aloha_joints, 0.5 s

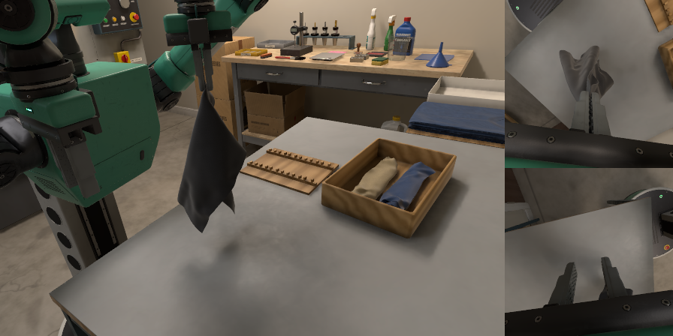R joints 150 54 -121 115 -53 95 153, 440 -278 306, 0 0 -100, -99 16 0, 34. L joints 133 19 -94 96 131 -96 24, 450 3 366, 0 -1 -100, 81 59 0, 2. Torso joints 501. Base. Camera 830 -488 514, -45 76 -48, 87 48 -6
[2.319, 0.332, -1.633, 1.670, 2.289, -1.668, 0.414, 0.02, 2.613, 0.945, -2.110, 2.016, -0.926, 1.656, 2.668, 0.31, 0.501, 0.000, 0.000, 0.000]

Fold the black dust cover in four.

[2.381, 0.273, -1.696, 1.646, 2.350, -1.609, 0.723, 0.00, 2.612, 0.944, -2.111, 2.016, -0.927, 1.655, 2.669, 0.31, 0.501, 0.000, 0.000, 0.000]
